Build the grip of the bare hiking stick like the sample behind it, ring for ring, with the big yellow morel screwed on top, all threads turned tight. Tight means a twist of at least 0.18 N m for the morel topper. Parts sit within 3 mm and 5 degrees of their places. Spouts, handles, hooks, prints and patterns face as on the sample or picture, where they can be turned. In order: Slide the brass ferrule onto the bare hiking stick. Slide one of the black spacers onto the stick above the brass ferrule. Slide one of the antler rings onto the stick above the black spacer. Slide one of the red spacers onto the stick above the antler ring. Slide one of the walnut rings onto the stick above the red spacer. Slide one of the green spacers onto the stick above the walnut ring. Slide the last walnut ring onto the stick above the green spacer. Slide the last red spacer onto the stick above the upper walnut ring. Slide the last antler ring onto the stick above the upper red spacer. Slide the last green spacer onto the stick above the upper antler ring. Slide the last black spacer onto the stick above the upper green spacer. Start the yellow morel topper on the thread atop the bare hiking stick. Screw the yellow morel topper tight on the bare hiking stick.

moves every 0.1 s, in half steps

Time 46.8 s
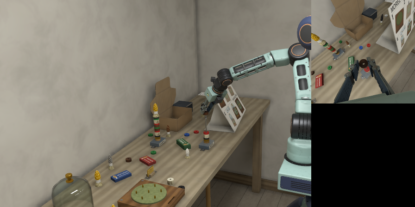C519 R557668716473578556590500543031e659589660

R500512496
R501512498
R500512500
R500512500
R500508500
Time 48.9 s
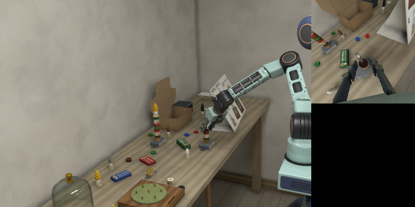C519 R557695715473578556590500543044e654600671

R507474474
R501464460
R486462450e491472479
R458470451e466484491
R436482459e442498503
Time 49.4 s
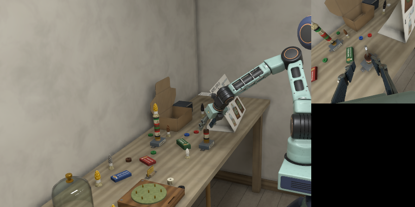C519 R556687706473578556590500543059e652594666

R422494468500496500500e432508509
R419500473500494500500e432516514
R429508485500490500500e447522515
R433512494502486501500e458526516
R426518499503478504500e462534521
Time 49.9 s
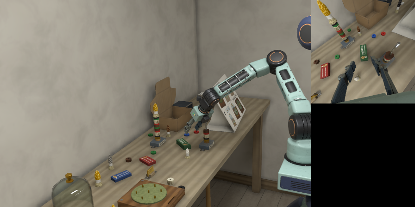C519 R534687699469578555587500549059e636598670

R410522503503472504500e458542523
R401526504503468504500e455548521
R395528506503464504500e455552521
R395528506503462504500e456556520
R397528507504464505500e453558516
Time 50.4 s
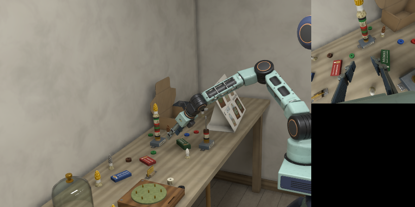C519 R508695700453576544568500573059e623611675

R399530508504466505500e449560511
R403534508503470504500e447560506
R420536510503478504500e453556503
R443534509503486504500e463546501
R467526507
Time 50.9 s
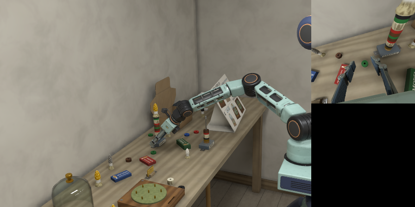C519 R485704702442575534550499587059e609626676

R483520507
R494510503
hold
hold
hold
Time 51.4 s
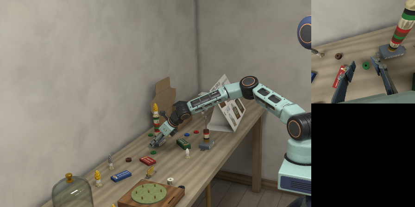C519 R482707703441574534549499587059e607629676

hold
R501514503500500500490
R500528504
R500538504497498501500
R500538504e499528506
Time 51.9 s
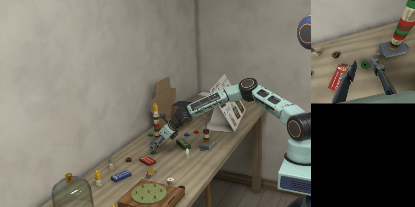C519 R482713704441574532548500588049e607631677

R500534504500500500500e500526504
R497524501
R498512499
hold
hold
R500500500500500500470
